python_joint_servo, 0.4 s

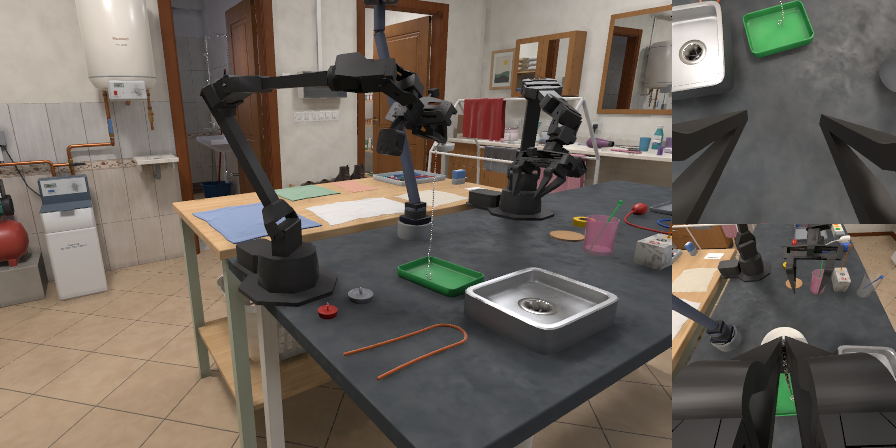R joints 36 -28 116 45 64 117, 231 -185 1127, 0 79 -62, 100 -1 -1, 2. L joints 49 11 93 30 59 108, 300 56 987, -11 -52 -85, -95 31 -6, 66. Camera 805 -903 1207, -77 58 -28, 61 79 -2
right.servo_j([0.632, -0.488, 2.021, 0.785, 1.113, 2.037])
right.gripper.move(0.002)
left.servo_j([0.863, 0.186, 1.628, 0.522, 1.027, 1.892])
left.gripper.move(0.066)

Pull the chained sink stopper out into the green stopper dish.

right.servo_j([0.671, -0.449, 2.292, 0.877, 0.874, 1.811])
right.gripper.move(0.000)
